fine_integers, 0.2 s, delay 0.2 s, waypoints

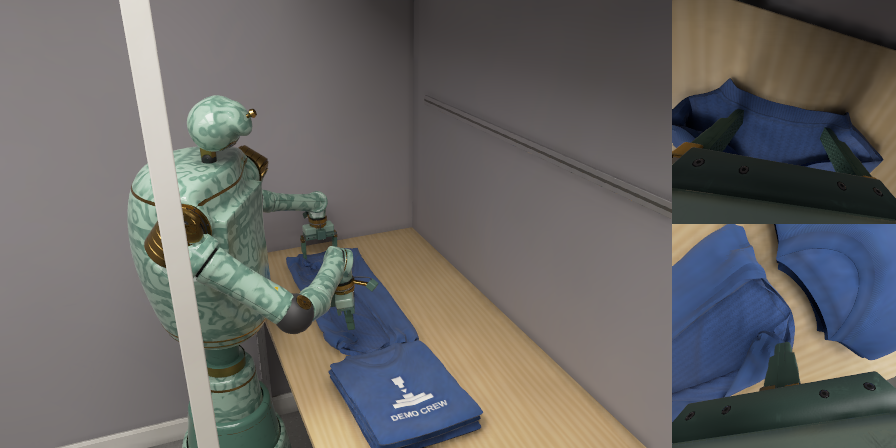R 357 96 96, 12 6 -99, 18 -98 -4, 0. L 129 679 15, 0 0 -100, 87 50 0, 107. Base. Camera 653 -1358 1072, -20 89 -41, 98 20 -4
35691,9552,9618,-30736,-2790,-1995,0,12918,67943,1463,15755,27156,-25,10732,0,0,0

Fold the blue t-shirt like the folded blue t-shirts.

35497,10457,9467,-30808,-828,-1723,3500,12850,67971,1120,15755,27199,-118,10733,3,-7,-4
